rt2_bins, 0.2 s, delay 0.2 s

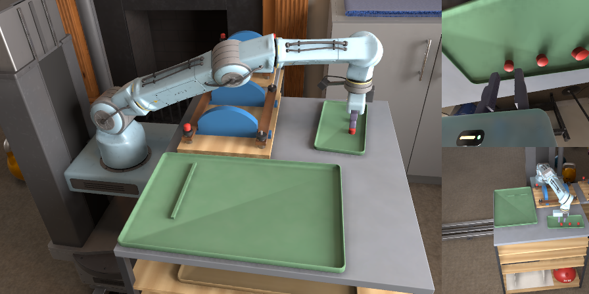R 752 40 46, 0 -1 -100, 9 100 -1, 27. Base. Camera 638 -971 654, -21 79 -58, 98 21 -6

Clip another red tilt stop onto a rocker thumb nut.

0 128 128 123 128 128 128 160 128 128 128
